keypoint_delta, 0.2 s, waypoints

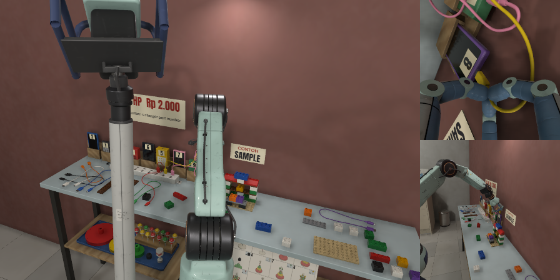R 41 636 1358, 21 79 57, 28 -61 74, 0, tips 0 -10 128, 7 2 128, -6 2 128. Base. Camera 829, 1 39 92, 100 -4 0

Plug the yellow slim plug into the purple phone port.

R498507499500501500500501500t500500502i498500501m503499500 B500500500
